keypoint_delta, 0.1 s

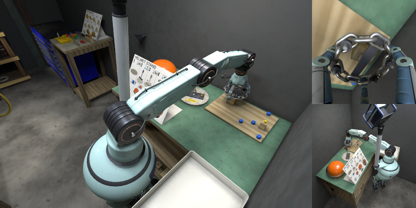R 503 633 829, 14 99 10, 74 -17 66, 124, tips 0 -71 149, 59 35 150, -60 35 149. Base. Camera 738, -1 66 75, 100 1 0

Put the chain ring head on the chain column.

R499472500511497509489502489t500530502i460477499m541477499
